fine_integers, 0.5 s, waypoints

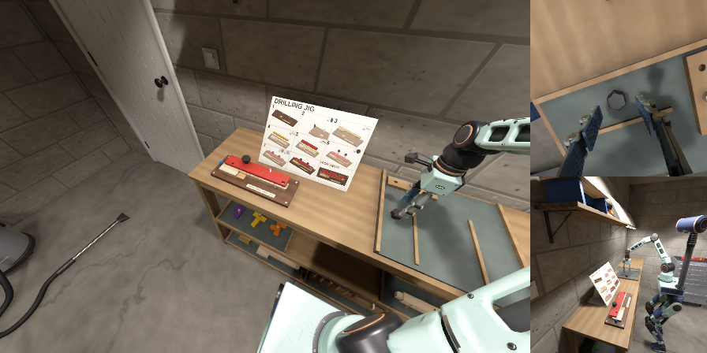R 500 -119 88, 0 -1 -100, 100 -8 0, 60. Base. Camera -10 170 608, 59 30 -75, 45 -89 0
50027,-11931,8756,23060,21261,-54,5964,0,0,0

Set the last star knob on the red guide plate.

49768,-11890,5528,23076,21267,-190,5967,3,-12,0
